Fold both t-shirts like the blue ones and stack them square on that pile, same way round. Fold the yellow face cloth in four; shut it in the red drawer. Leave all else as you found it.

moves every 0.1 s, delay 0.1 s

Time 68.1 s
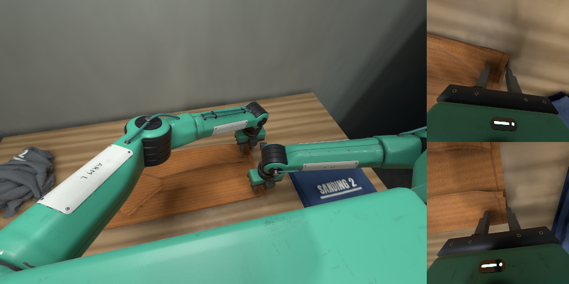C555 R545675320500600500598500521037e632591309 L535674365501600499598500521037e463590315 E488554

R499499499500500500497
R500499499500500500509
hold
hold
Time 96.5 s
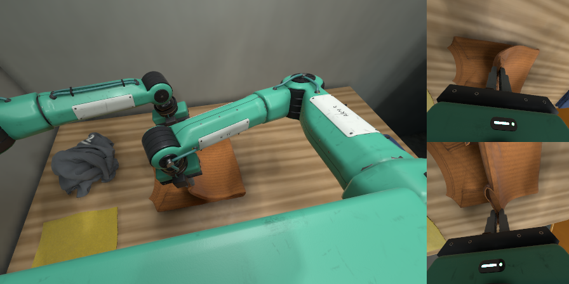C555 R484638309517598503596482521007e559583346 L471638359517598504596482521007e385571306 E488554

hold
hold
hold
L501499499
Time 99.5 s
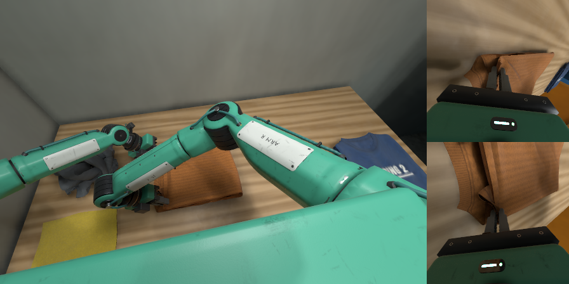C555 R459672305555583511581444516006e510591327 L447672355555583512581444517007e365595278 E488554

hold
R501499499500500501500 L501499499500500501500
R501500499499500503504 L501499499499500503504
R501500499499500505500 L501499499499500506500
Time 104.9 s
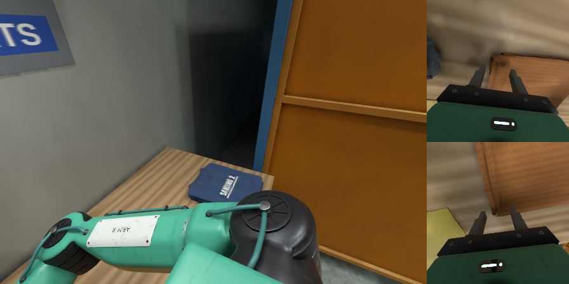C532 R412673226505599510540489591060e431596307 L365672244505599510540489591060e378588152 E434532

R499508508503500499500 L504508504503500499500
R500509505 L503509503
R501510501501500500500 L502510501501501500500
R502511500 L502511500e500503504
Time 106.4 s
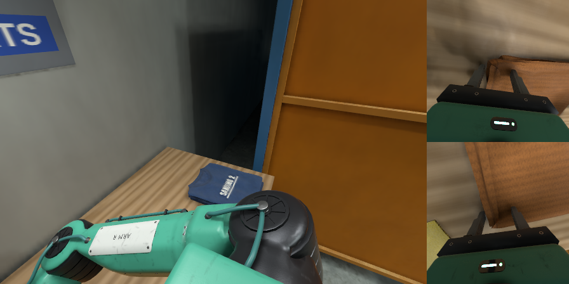C532 R411682229506599514540485590060e432600306 L366682245506599514540485590060e379593154 E434532

R501502501 L501501501501499500500
L501501501
R502501500 L502501500500500500500
R502502500
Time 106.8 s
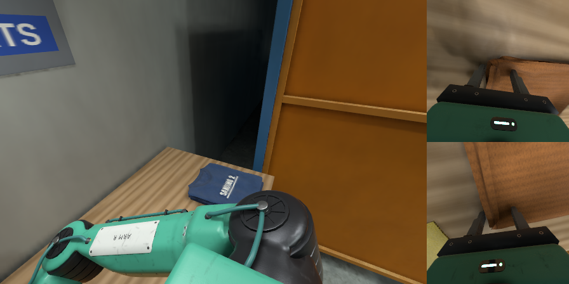C532 R411683229506599514540485590060e432601305 L366683246506599515540484590060e380593153 E434532

R501502501
R501501501500500500495 L501500501500500500496
R502501502 L501501502
R502501503501500499494 L502501502501500500495
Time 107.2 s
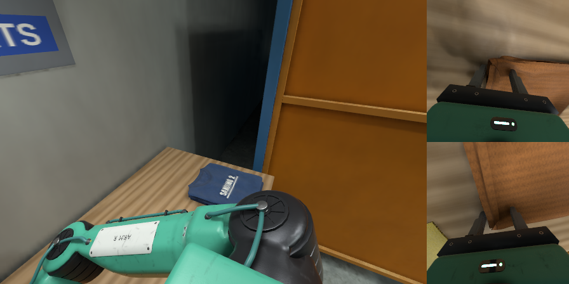C532 R411684229506599514540485590055e432601305 L366683246506599515540484590056e379593154 E434532

R503501504502500499500 L503500503
R503501504502500499495 L503500503501500499494
R503501505502500499500 L503500503502500499500
R503501505502500499494 L502500503502500499495
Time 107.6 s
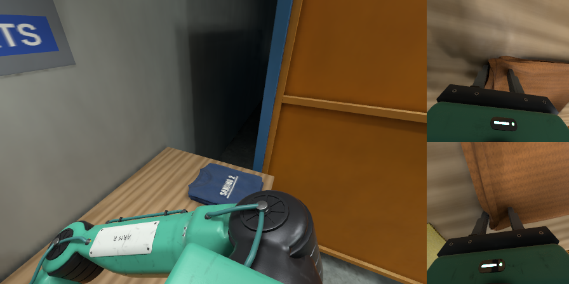C532 R411684230508598516540482590046e432601305 L367683247507598517540482590045e380594154 E434532

R503501505503500499500 L502500504502500499500
R502501504503500499494 L502500504502500499494
R503501504503500499500 L503501504502500499500
R503500504503500499495 L503500503503500499495
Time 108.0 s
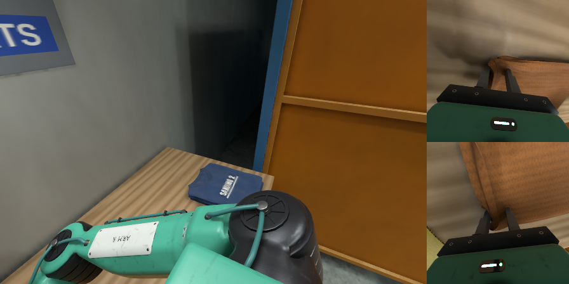C532 R412684231509598519540479589035e432601305 L367683248509598519539479589035e380595153 E434532

R503501505503500499500 L503500504503500499500
R502501505504500499494 L502500504503500499495
R502500505505500498500 L503500504504500498500
R503500504504500498494 L503500503505500498494
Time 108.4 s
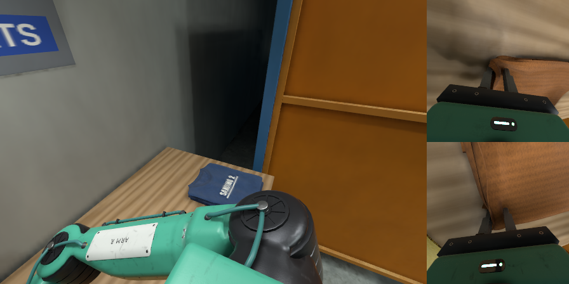C532 R412684232511596525539473588025e431600302 L368683249511596525539473588025e381596152 E434532

R503500504504500498500 L502500503504500498500
R503500504504500498494 L503499504504500498495
R502500503503500499500 L503499504
R502500503501500500492 L502499503501500500493
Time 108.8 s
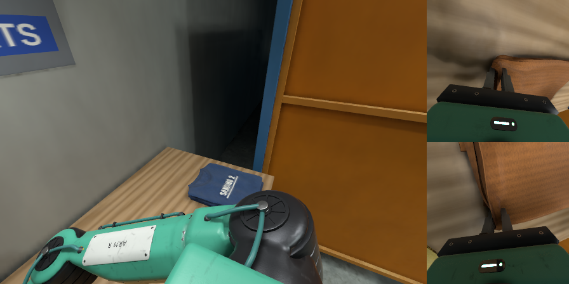C532 R413684234513595529538468587016e431600301 L368683250513595530538468587015e381597151 E434532

R502500502500500500492 L502500503500500500493
R502501501500500500495
R501501501500500500495
R501501500499500500495
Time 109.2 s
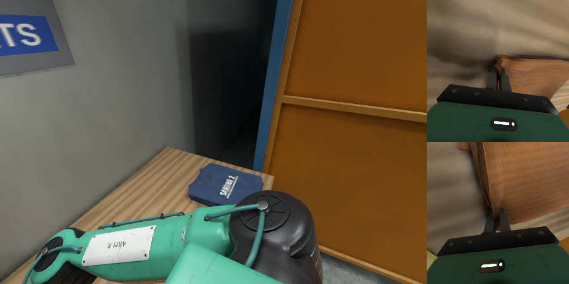C532 R413684234514594530538467586010e431600301 L369683251513595530538467587007e381597151 E434532

L501501501
hold
hold
hold
hold
hold
hold
hold
hold
hold
L501501501
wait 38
R502499501 L502498501
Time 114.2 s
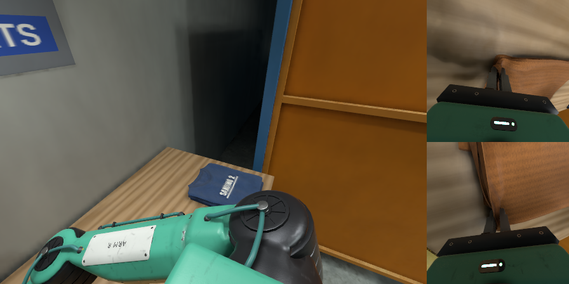C532 R413684234514594530538467586010e431600301 L368683251514595530538467587007e381597151 E434532

R502495502500500501500 L502495502
R502489502 L502489503
R502484502 L502483503500500501500
R503481503 L502480502
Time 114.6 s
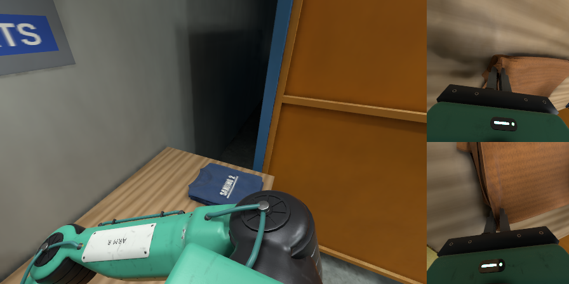C532 R414680235513594530538467586009e431598302 L369679252513595530538467587007e381596150 E434532

R503481503 L503481502
R503482503 L502482503500501500500
R502482503 L502482503
R502486502 L502486502
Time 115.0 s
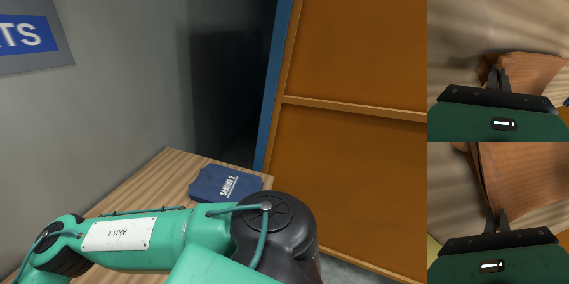C532 R414673236513595530538467586009e430594305 L370672253513595530539467586007e380593150 E434532

R502490502 L502490502
hold
hold
hold
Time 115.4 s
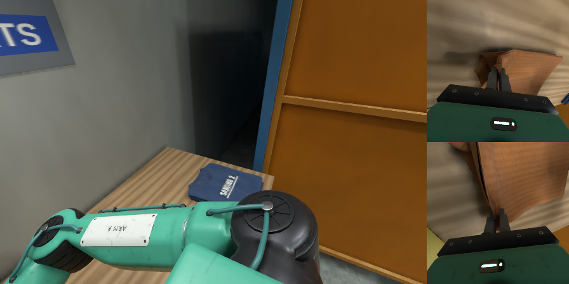C532 R415669237513594530538467586009e429592306 L370669253513595530539467586007e380591149 E434532

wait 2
R501504499 L501504500
R500510498 L501510499499500501500
R499515497499501501500 L501515498498500501500
R499518497 L500517498498500501500e500505506
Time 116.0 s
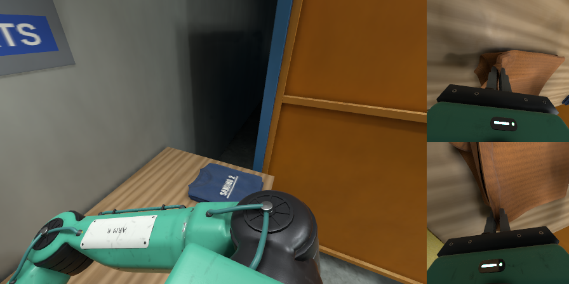C532 R414672236513594530538467586009e430593305 L370671253513595529539468586007e380592150 E434532

R500518497 L499517497498500501500e500504506
R500515497 L499514497498500501500
R500512498 L500511497498500501500
R500509499 L500508498498500502497
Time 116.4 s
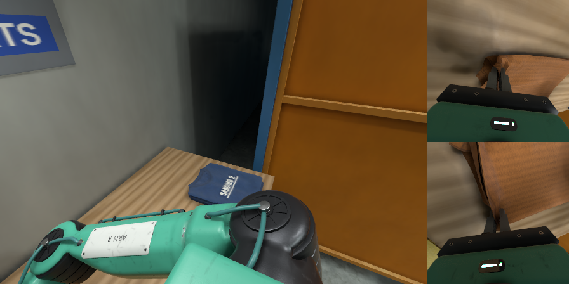C532 R414680234513595529539468586009e431598302 L369680251512596526539472587007e380595152 E434532

R500505500 L500504497497499502500
R501502500 L499501496497499501510
L499499496497500502500
L499498496496500502519
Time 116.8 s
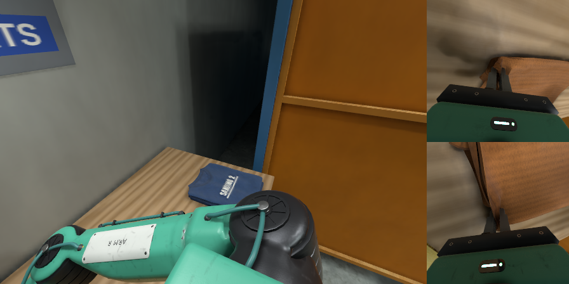C532 R413682234513595529539468586009e431599301 L368681250510597522539476589016e380595153 E434532

L499497496495500502500
L499496497496500502515
L500496497497500502500
L500497497497500502513
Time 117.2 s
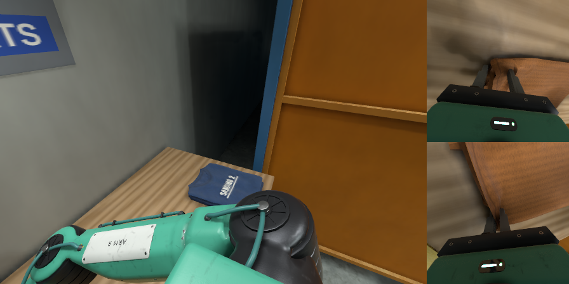C532 R413682234513595529539468586009e431599301 L367681248507598517540482590051e379593154 E434532

L500496498497500501500
L500495499498500500513
L499495499498500501500
L499495499498500501507
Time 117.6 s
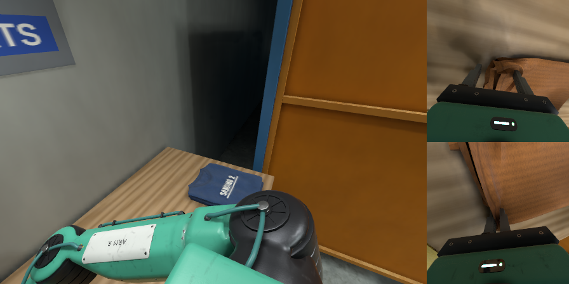C532 R413682234513595529539468586009e431599301 L367679247506599513540486591077e379592155 E434532

L500495499
hold
L501498500
hold
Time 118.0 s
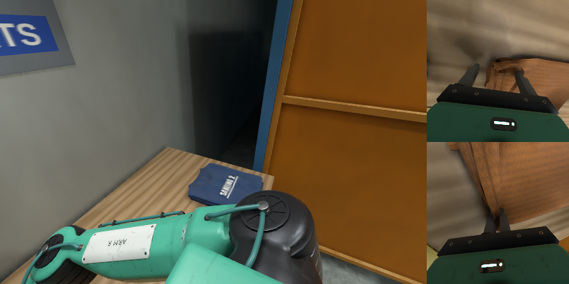C532 R413682234513595529539468586009e431599301 L366678247505599511540488591084e379591155 E434532

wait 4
L502501501
L502504502499500501497
L503507502
L503507503
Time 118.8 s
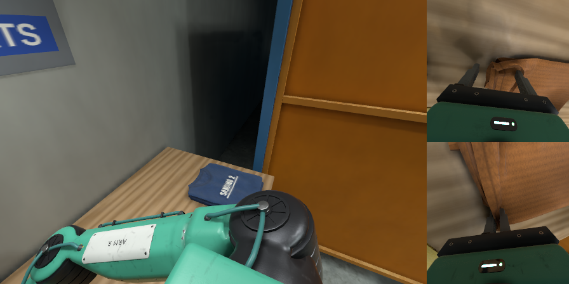C532 R413682234513595529539468586009e431599301 L366679247504599511540488591081e379592156 E434532

L503506502
L503505502
hold
L501500501
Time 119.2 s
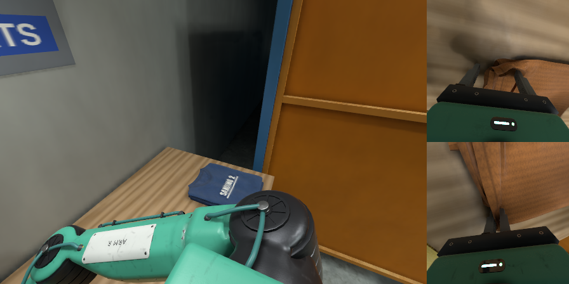C532 R413682234513595529539468586009e431599301 L367682248504599510540489591081e379594157 E434532

hold
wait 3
L501500500501501499500
L501501500
L501502500
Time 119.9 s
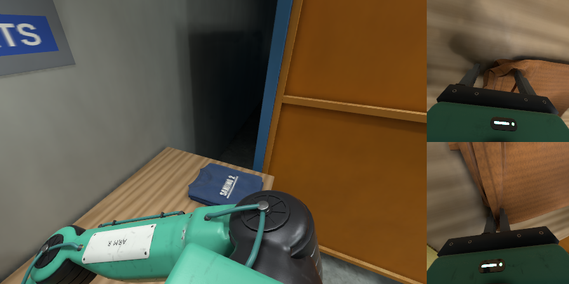C532 R413682234513595529539468586009e431599301 L367682248505599511541488590081e379594157 E434532

hold
L502500501
L502501501
hold
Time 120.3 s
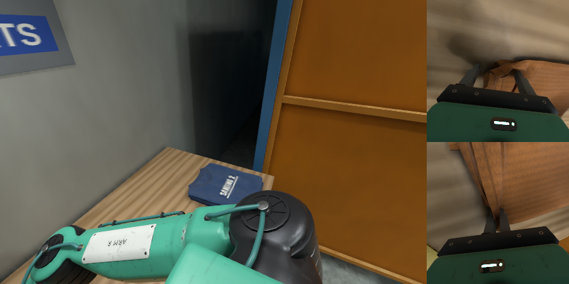C532 R413682234513595529539468586009e431599301 L367683248505599512541487590081e379594157 E434532

L501501501500500500493
L502501502
L503501503501500500489
L503501504
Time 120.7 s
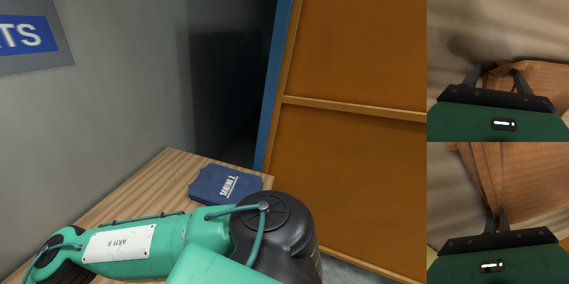C532 R413682234513595529539468586009e431599301 L367683249505599512541487590068e379595157 E434532

L503501504501500499494
L503501505502500499500
L503501504502500499493
L504501505
